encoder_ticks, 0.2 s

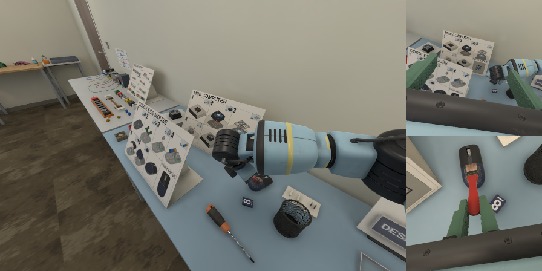R joints 117 13 -104 91 -110 98 134, 544 -99 122, 30 -42 -86, -82 -58 0, 17. L joints 54 115 39 134 -65 55 41, 317 228 582, 87 -38 -32, -42 -90 -6, 110. Torso joints 427. Base. Camera 189 11 551, 79 10 -60, 13 -99 0
3384,2195,864,3086,799,3160,3568,17,2664,3355,2486,3577,1308,2677,2515,110,427,0,0,2048

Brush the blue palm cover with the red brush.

3384,2197,866,3089,800,3159,3569,0,2664,3355,2486,3577,1308,2677,2515,110,427,0,0,2048
